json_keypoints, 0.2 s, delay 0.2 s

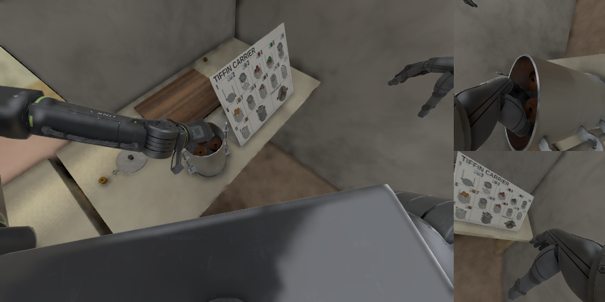R 322 -467 336, 0 0 -100, 100 0 0, 81, tips 13 -11 103, 18 89 104, 3 90 105, -11 90 102, -24 88 86. L 418 22 139, 45 11 -89, -22 97 0, 30, tips 11 -10 104, 12 -68 105, 5 -37 54, -9 -36 48, -18 -35 44. Base. Camera 115 -13 616, 45 -8 -89, -17 -98 0
{"right": {"points": [322.5, -467.0, 456.1, 272.0, -466.8, 336.2, 372.6, -466.8, 336.0], "thumb": [12.6, -10.5, 103.2], "index": [17.7, 89.0, 104.3], "middle": [3.3, 89.6, 105.3], "ring": [-10.5, 89.9, 102.2], "little": [-23.6, 87.8, 85.8]}, "left": {"points": [363.8, 8.7, 246.0, 411.9, 46.0, 139.6, 423.2, -2.9, 139.4], "thumb": [11.3, -9.7, 104.4], "index": [12.4, -67.6, 105.2], "middle": [5.1, -37.5, 54.0], "ring": [-8.7, -35.8, 48.4], "little": [-18.2, -34.9, 44.0]}, "base": [0.0, 0.0, 0.000]}

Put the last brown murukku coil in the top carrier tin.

{"right": {"points": [322.5, -466.7, 456.1, 272.0, -466.7, 336.2, 372.6, -466.6, 336.1]}, "left": {"points": [363.8, 8.0, 245.4, 411.4, 47.4, 139.0, 423.6, -5.8, 138.7], "thumb": [11.4, -6.3, 104.7], "index": [12.4, -71.1, 105.3], "middle": [5.2, -37.6, 54.0], "ring": [-8.8, -35.5, 48.1], "little": [-17.8, -34.2, 44.6]}, "base": [0.0, 0.0, 0.001]}
